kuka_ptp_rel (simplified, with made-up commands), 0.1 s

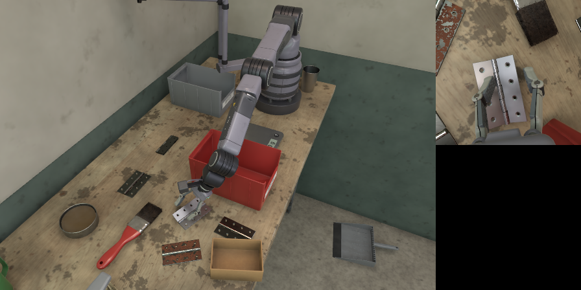R joints 41 89 32 -39 49 -139, 445 -506 27, -11 -53 -84, -83 -42 37, 44. Camera 1002 -596 763, -71 24 -66, 32 95 0

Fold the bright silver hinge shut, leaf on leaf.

PTP_REL {A1 1.02, A2 -1.98, A3 3.81, A4 3.02, A5 -4.15, A6 -0.79}
